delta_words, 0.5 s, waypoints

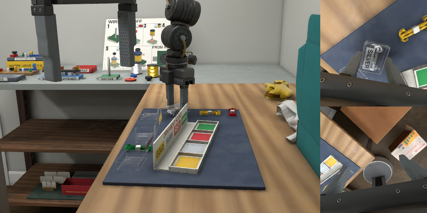R -86 70 459, 0 100 0, -64 0 -77, 110. L 45 302 1079, 0 100 0, 61 0 -79, 50. Camera 1138, -1 27 96, 100 2 0

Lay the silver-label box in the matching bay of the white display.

R right 0 L right 30 up 66 near 57 cw 16 close 3
